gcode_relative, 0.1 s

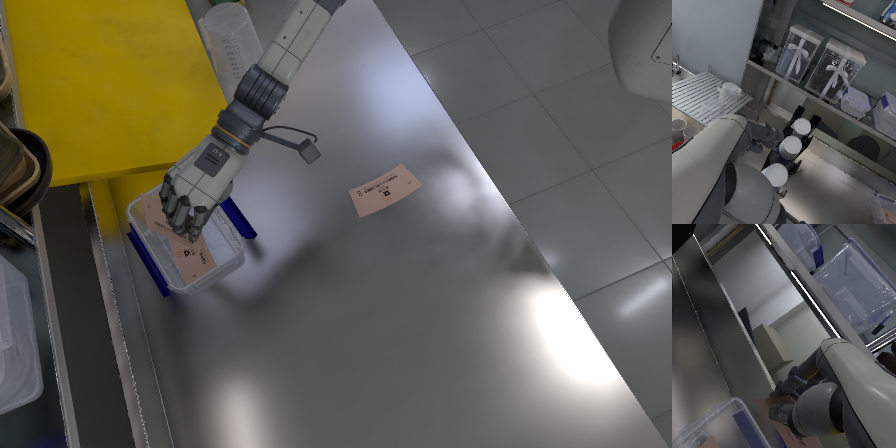R 479 -585 159, 46 -31 -83, 87 -2 49, 0, tips 15 39 125, 21 53 126, 3 51 126, -13 47 122, -27 49 109. L 540 56 464, -9 -84 -54, -100 9 3, 96, tips 15 12 123, 21 -106 124, 4 -106 125, -13 -107 122, -28 -104 102. Camera 696 -215 838, -39 -23 -89, -38 92 -7

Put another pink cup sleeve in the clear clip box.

T1 G91 G1 X-0.4 Y-3.4 Z-0.3 A0.2 B2.0 C-4.0 S0.0
